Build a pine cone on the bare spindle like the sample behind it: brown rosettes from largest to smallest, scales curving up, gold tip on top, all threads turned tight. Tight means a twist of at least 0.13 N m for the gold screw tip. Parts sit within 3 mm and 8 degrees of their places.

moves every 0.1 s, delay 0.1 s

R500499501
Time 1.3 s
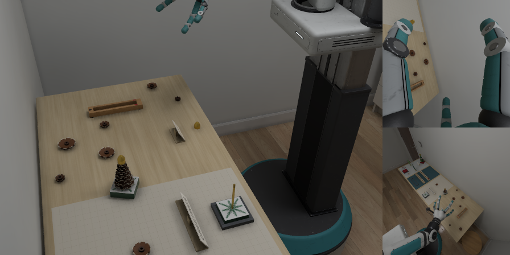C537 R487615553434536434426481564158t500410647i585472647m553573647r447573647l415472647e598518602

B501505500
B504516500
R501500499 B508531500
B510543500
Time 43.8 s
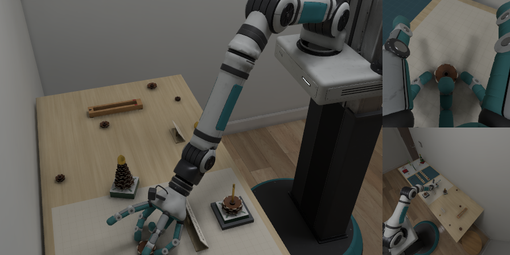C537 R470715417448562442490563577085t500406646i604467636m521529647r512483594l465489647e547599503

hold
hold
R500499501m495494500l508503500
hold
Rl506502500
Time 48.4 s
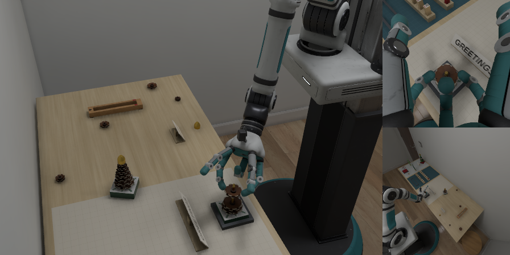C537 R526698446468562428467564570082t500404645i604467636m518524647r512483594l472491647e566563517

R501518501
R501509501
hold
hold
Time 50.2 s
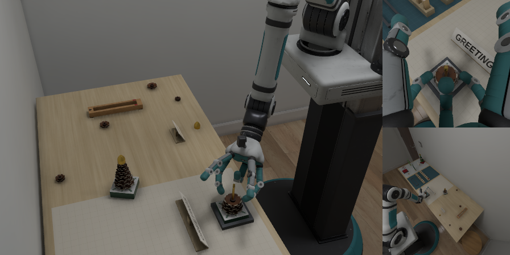C537 R526697448467562429467564570085t500404645i604467636m520528646r512483594l467489647e567560520

R484478542500509500500
R476483542500511500500
R471489541500512500500
R469493541500513500500
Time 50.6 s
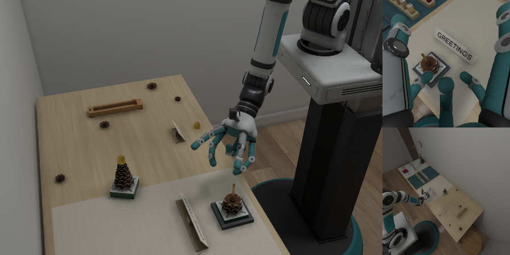C537 R517688466457562434478564574086t500404645i604467636m520528646r512483594l467489647e568553532

R468496542501513500500
R468497542501513500500
R470499543501514500500
R471500543500514500500
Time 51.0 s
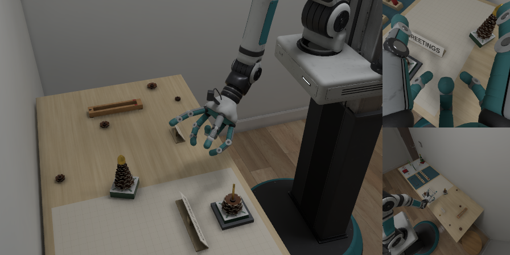C537 R503687484446563444494563577086t500404645i604467636m520528646r512483594l467489647e564552540

R471501543500514500500
R472502545501514500500
R474503546501514500500
R476504546501514501500
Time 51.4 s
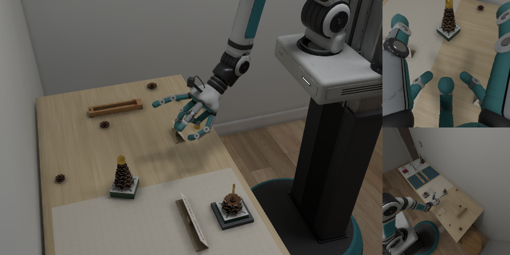C537 R490688504436563456510563577086t500404645i604467636m520528646r512483594l467489647e560553546

R477504546501513501500
R478504547500513500500
R480505549500514500500
R483506549501514500500
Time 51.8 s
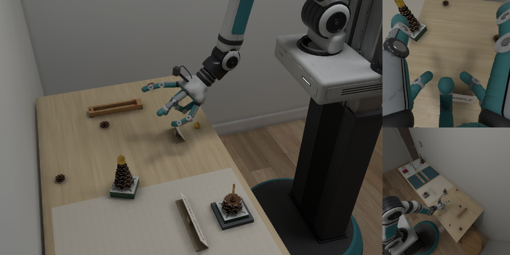C537 R479691525429563470525563573086t500404645i604467636m520528646r512483594l467489647e554555553

R484506549501513500500
R486506550500513500500
R488507550500513500500
R490507551500513500500
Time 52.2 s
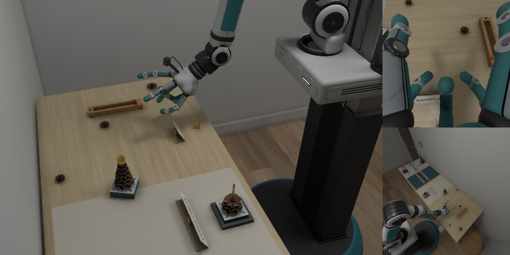C537 R472694547424564485539563567086t500404645i604467636m520528646r512483594l467489647e550557561

R491508551501513500500
R493508551501513500500
R496508551500513500500
R497508551500513500500
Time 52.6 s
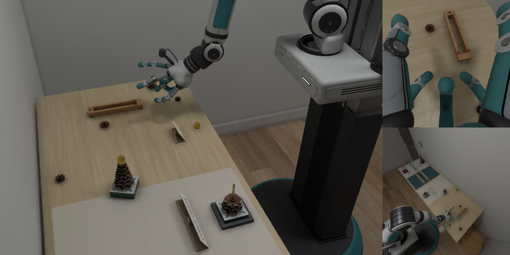C537 R468698570423564500552562558086t500404645i604467636m520528646r512483594l467489647e546561570

R499509551501512499500
R500510551501512499500
R503511550500512500500
R504511548500512500500
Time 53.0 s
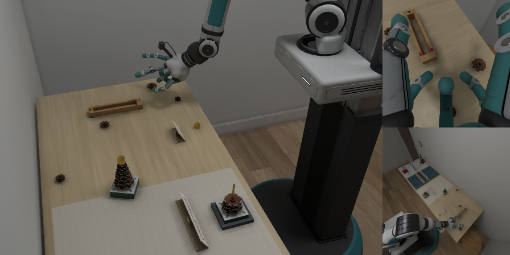C537 R468702593425565514562562548086t500404645i604467636m520528646r512483594l467489647e543565580

R504510539500510500500
R503508527501507500500
R502505513
R501501504
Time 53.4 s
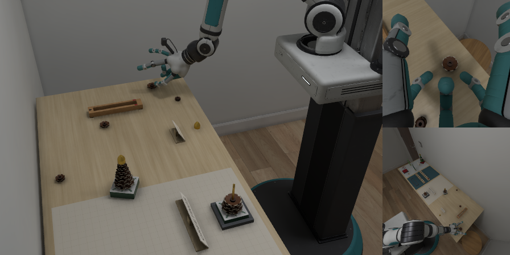C537 R469707608427565523568562540086t500404645i604467636m520528646r512483594l467489647e541568585

hold
hold
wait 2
R501500499
hold
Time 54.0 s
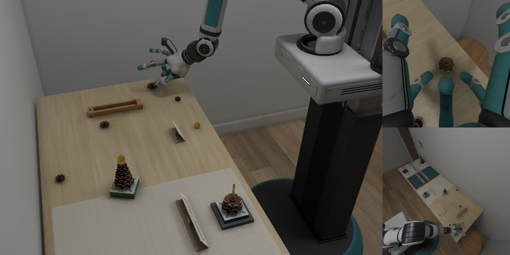C537 R469707609428565524568562540086t500404645i604467636m520528646r512483594l467489647e541569585

hold
hold
R496504502t500502501
R491510504
R488513505
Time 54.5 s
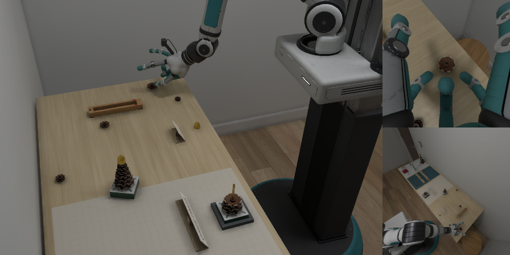C537 R467709609428565524568562540085t500405645i604467636m520528646r512483594l467489647e539571586

R488513505
R489512505
R491509504
R495505502
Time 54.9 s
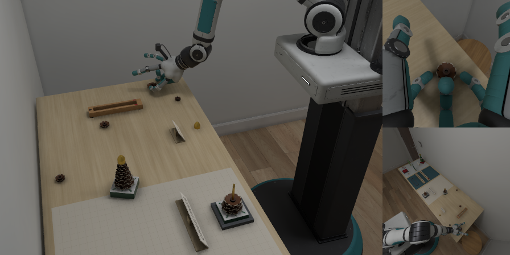C537 R462715611428565524568561540084t500406646i604467636m520528646r512483594l467489647e534577588

hold
hold
hold
Rm495494501l507503500
hold
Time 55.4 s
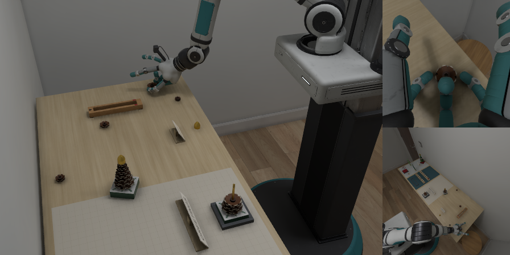C537 R461716612428565524568562540084t500406646i604467636m520528646r512483594l468489647e534578588

Rm496494500
hold
Rm499498499
Rm498497499l503501499
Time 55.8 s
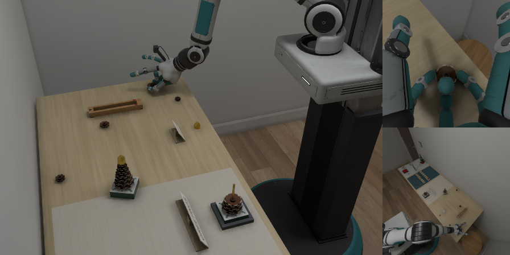C537 R461716612428565524568562540080t500406646i604467636m517523647r512483594l473492647e534578588

Rm497496498l505501498
Rm496496498l506501498
Rm496496498l506502498
Rm495496498l506503498
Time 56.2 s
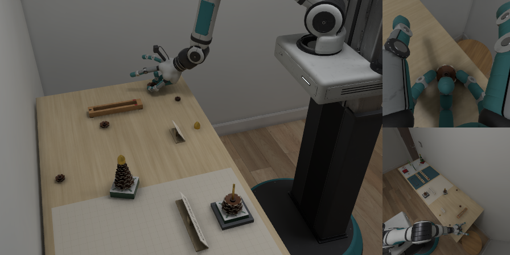C537 R461716612428565524568562540079t500406646i604467636m516521647r512483594l475490647e534578588

Rl505505498
hold
R500498499t500498499m499500500l499502500
R498489491500499500500
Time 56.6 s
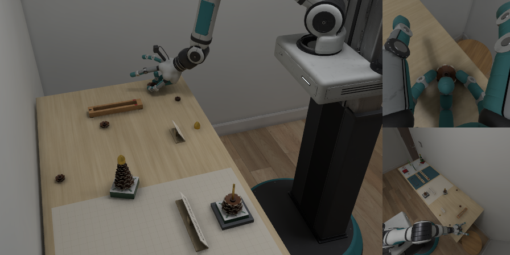C537 R461716612428565524568562540079t500406646i604467636m516522647r512483594l475491647e534577588

R496481480500496500500l500502499
R494478466500493500500
R492480455500491500500m498498499l503502498
R492483450500490500500l505501498
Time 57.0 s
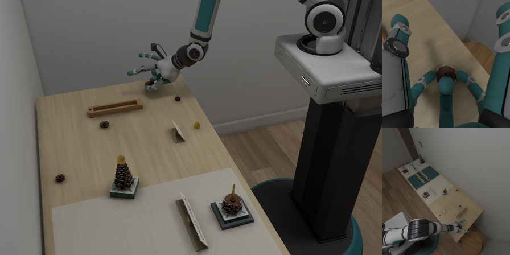C537 R458708600426565518565561545081t500404645i604467636m516522647r512483594l473492647e537571579

R494484448499489500500
R496486448499489500500
R498488448500489500500
R500488448500488501500
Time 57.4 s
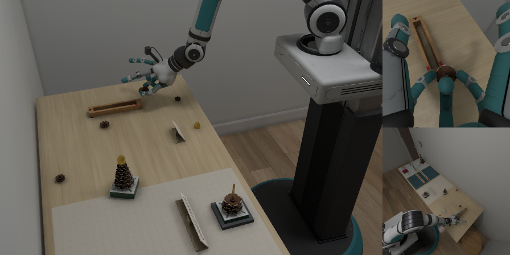C537 R455702577424565506557561555081t500404645i604467636m516522647r512483594l475491646e540566569

R503489448499488501500
R505490448499488500500
R506490447500488500500
R508490448500488500500
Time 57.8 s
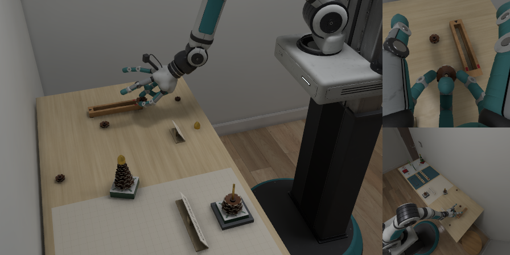C537 R456698553424565493546562564081t500404645i604467636m516522647r512483594l475491646e543563559

R511491449499488500500
R514492449499488500500
R515492450500488500500
R517492451500488500500
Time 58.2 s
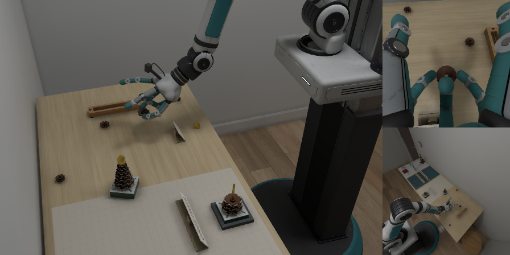C537 R461694529427565479534561571081t500404645i604467636m516522647r512483594l475491646e548560550

R519492451499488500500
R522492452499488500500
R524493453499487500500
R525493454499487500500
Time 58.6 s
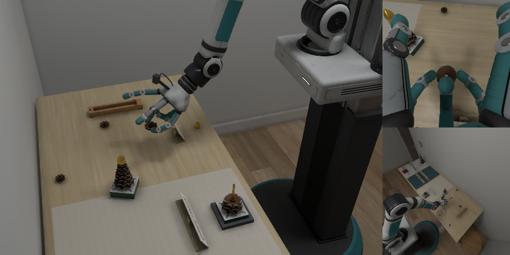C537 R470691506431565466521561576081t500404645i604467636m516522647r512483594l475491646e553558543

R527492455500488500500
R529493456500488499500
R531493457499487499500
R533493459499487500500
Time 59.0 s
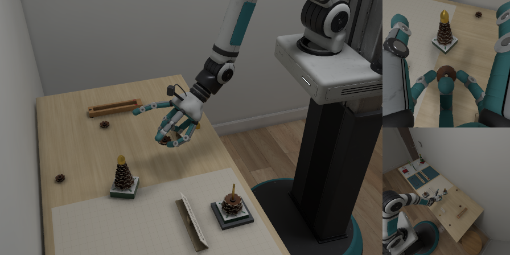C537 R483688486439565454506561579081t500404645i604467636m516522647r512483594l475491646e560556537

R535494460500487500500
R537495461500487500500
R538494463499488500500
R539494465499488500500
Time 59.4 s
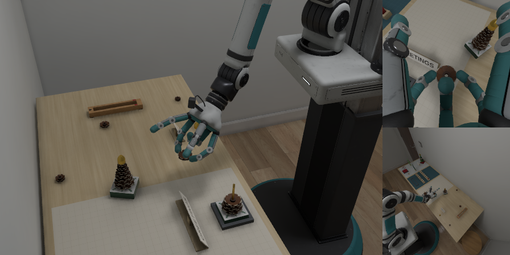C537 R499686467449565444491561579081t500404645i604467636m516522647r512483594l475491646e566554532

R541495466499487500500
R542496469500487499500
R541497472500488499500
R535498477499490500500
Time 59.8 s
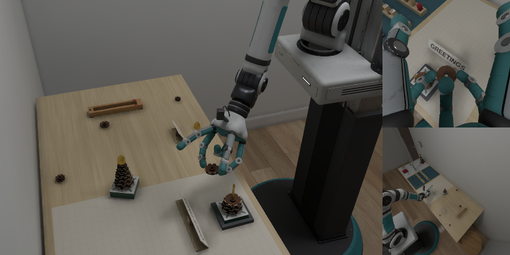C537 R517684452460565435477561576081t500404645i604467636m516522647r512483594l475491646e573553527

R527500484499492500500
R515500493
hold
hold
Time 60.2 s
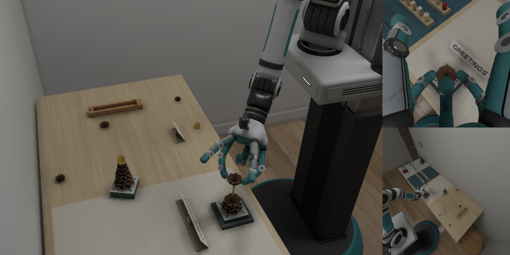C537 R526685445466565432470561573081t500404645i604467636m516522647r512483594l475491646e575553526

hold
hold
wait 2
R500499502
hold
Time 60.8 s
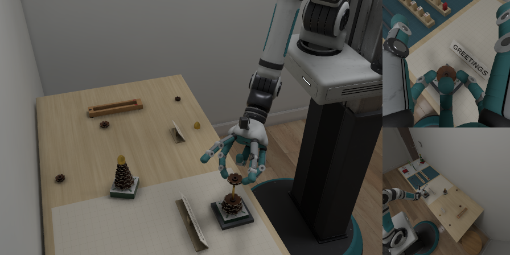C537 R526685446466565432470562573081t500404645i604467636m516522647r512483594l475491646e575553526

R501499502
hold
hold
R500504501
R500508501
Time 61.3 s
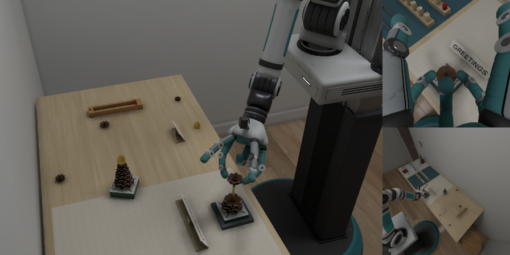C537 R526685446466565432470562573081t500404645i604467636m516522647r512483594l475491646e574554525

R500510501
R500510501
R500517501
R500524501
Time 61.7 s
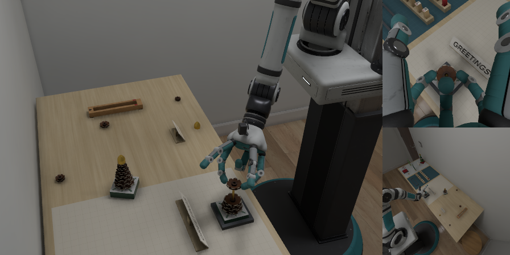C537 R526692446466565432470562573081t500404645i604467636m516522647r512483594l475491646e571557521

R501525501
R501521501
R501512502
hold
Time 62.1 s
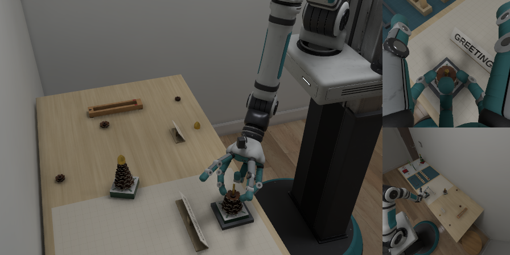C537 R526701446466565432470562573081t500404645i604467636m516522647r512483594l475491646e567564515

hold
hold
Rm502502500l497499499
Rm502503500
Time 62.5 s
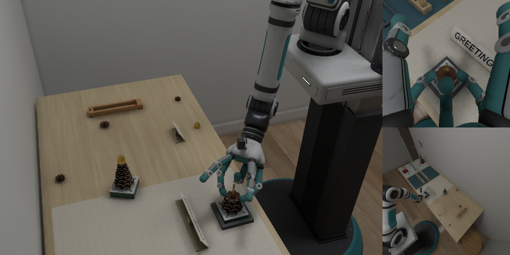C537 R526701446466565432470562573081t500404645i604467636m517522647r512483594l474491646e567564515

hold
Rl497499501
Rl498500501
Rl499500501
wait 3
R501487502
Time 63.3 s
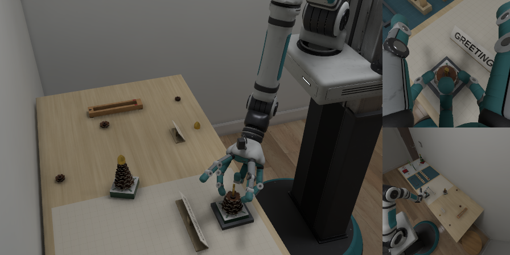C537 R526701446466565432470562573083t500404645i604467636m518525647r512483594l471490646e567564515

R501475507
R499469520500503500500
R493470532500506500500
R481476536500509500500
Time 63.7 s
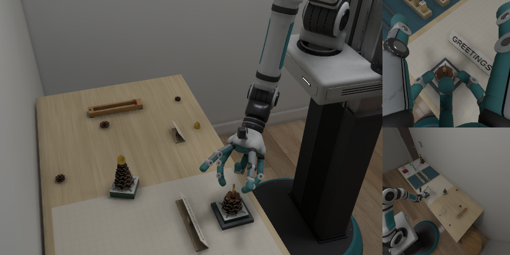C537 R525691452464565433473562574083t500404645i604467636m518525647r512483594l471490646e572554526

R469483535500511500500
R461491533500512500500
R458496531500513500500
R458499530500513501500
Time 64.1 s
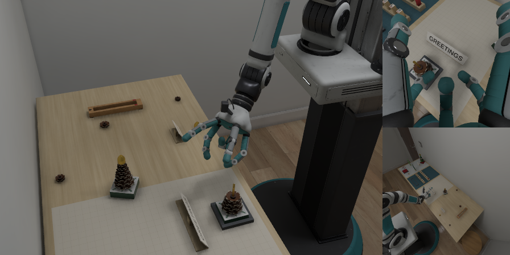C537 R511685467454565439485562577083t500404645i604467636m518525647r512483594l471490646e570551534

R458502531500513501500
R458504531500513501500
R458505531500512501500
R460506533500512501500
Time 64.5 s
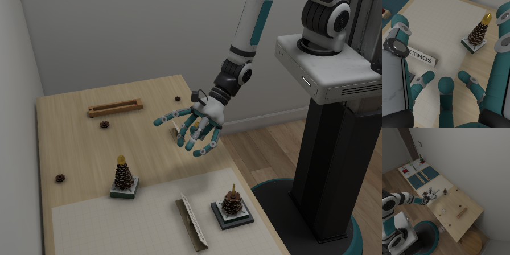C537 R491686480443564449500562578083t500404645i604467636m518525647r512483594l471490646e562554537

R461507534500512500500
R461508534500512500500
R462509535500512501500
R464509537500511501500
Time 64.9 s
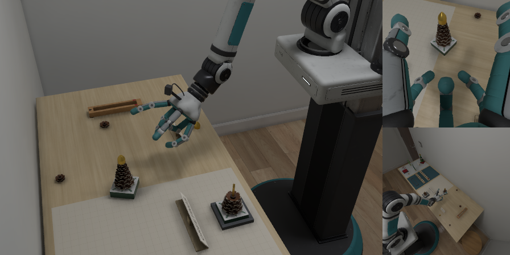C537 R473690495435564460514562577083t500404645i604467636m518525647r512483594l471490646e553559541

R465509538500511501500
R466509539500511501500
R467510539500511501500
R469510540500510501500
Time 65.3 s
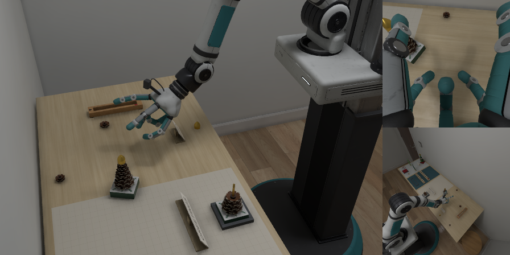C537 R457695512428563471526563574083t500404645i604467636m518525647r512483594l471490646e544564546

R470511541500510500500
R471511543500510500500
R473512543500510501500
R475513543501510501500
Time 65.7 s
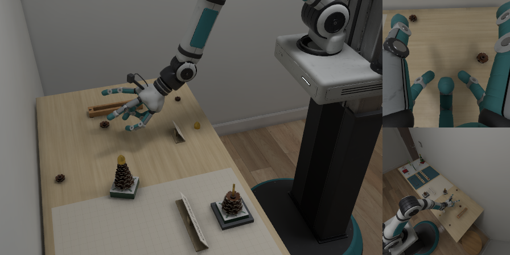C537 R443700530425563482536563569083t500404645i604467636m518525647r512483594l471490646e536571552

R476513541501510500500
R481512534500508500500
R487511524500505501500
R494506512
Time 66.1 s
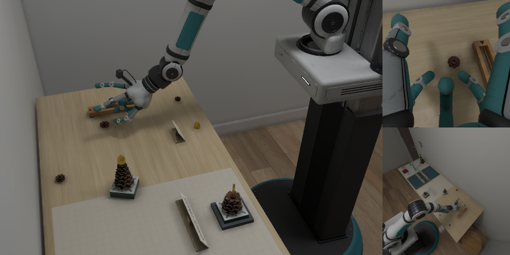C537 R433706546423563491544563564083t500404645i604467636m518525647r512483594l471490646e531578558

R499501504500501500500
hold
hold
hold
